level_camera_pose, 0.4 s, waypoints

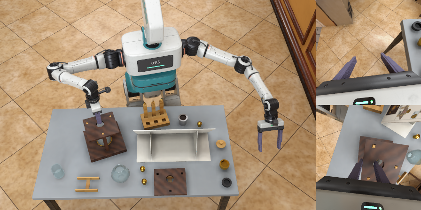R -360 1458 1055, -1 100 -1, 34 -1 -94, 43. L 585 1584 929, 7 86 -50, -99 0 -14, 96. Base. Camera 1655, -2 79 62, 100 2 0
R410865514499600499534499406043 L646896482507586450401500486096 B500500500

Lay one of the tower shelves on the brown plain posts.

R410867514500600499534499406033
